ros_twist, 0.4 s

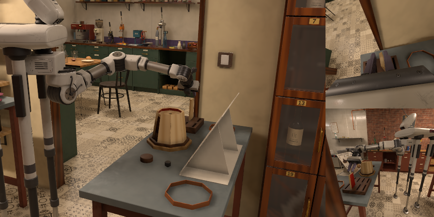R 898 274 186, 35 69 -63, 89 -45 0, 22. Base. Camera 563 -1429 587, 10 96 -27, 100 -9 3

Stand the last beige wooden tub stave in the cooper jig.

twist: {linear: {x: -0.002, y: -0.001, z: -0.014}, angular: {x: 0.01, y: -0.01, z: 0.01}}
gripper: {position: 0.022}
cmd_vel: {linear: {x: 0.000, y: 0.000}, angular: {z: 0.000}}
